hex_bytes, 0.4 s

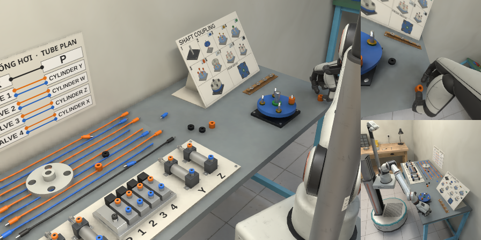R 547 865 1419, 0 100 0, -27 0 96, 19, tips 24 38 155, 24 95 156, 9 61 105, -14 57 94, -30 56 84. Base. Camera 880, -2 56 83, 100 4 0

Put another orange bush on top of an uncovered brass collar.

7FC8038907F58047FFDCB800800800800800800800800800800800800800800800800800800
